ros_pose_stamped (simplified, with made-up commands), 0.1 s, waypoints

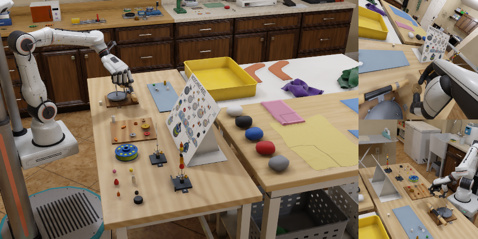R 501 -17 129, 6 1 -100, 36 -93 2, 17, tips 24 39 155, 24 92 156, 9 63 91, -14 60 81, -31 58 74. Base. Camera -259 -1877 999, 45 75 -48, 85 -52 -2
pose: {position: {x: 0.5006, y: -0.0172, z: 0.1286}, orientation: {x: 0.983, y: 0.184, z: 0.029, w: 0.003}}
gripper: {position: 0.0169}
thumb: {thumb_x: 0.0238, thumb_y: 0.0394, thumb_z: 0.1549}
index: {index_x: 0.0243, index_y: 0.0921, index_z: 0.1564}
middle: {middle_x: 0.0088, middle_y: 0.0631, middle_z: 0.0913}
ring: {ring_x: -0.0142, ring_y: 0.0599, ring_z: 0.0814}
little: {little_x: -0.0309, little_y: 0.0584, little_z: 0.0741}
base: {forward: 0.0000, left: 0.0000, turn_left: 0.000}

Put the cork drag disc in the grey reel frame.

pose: {position: {x: 0.5003, y: 0.0136, z: 0.1350}, orientation: {x: 0.986, y: 0.164, z: 0.026, w: -0.005}}
gripper: {position: 0.0021}
thumb: {thumb_x: 0.0240, thumb_y: 0.0436, thumb_z: 0.1533}
index: {index_x: 0.0247, index_y: 0.0880, index_z: 0.1547}
middle: {middle_x: 0.0088, middle_y: 0.0631, middle_z: 0.0912}
ring: {ring_x: -0.0148, ring_y: 0.0599, ring_z: 0.0816}
little: {little_x: -0.0298, little_y: 0.0575, little_z: 0.0755}
base: {forward: -0.0006, left: 0.0002, turn_left: 0.000}
